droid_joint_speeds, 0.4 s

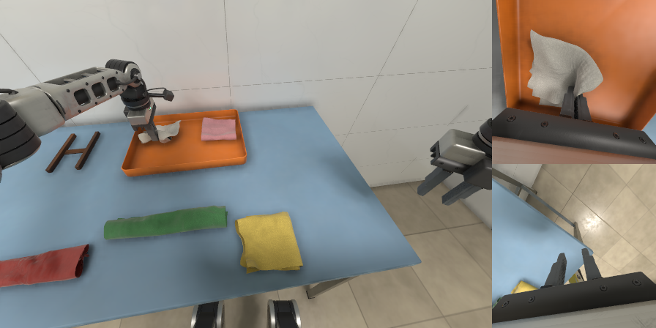R joints 100 90 -97 125 -88 92 -113, 318 -370 130, 0 0 -100, -52 -85 0, 30. L joints 80 30 -87 43 -96 80 -67, 605 305 29, 4 1 -100, -99 -15 -5, 3. Torso joints 352. Base. Head 0 49. Camera 118 0 443, 66 0 -75, 0 -100 0

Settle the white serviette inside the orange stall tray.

[0.00, 0.00, 0.00, 0.00, 0.00, 0.00, 0.00, 0.72, 0.13, 0.08, 0.02, 0.25, -0.03, 0.07, 0.16, 1.00, 0.000, 0.000, 0.000, 0.000, 0.00, 0.00]
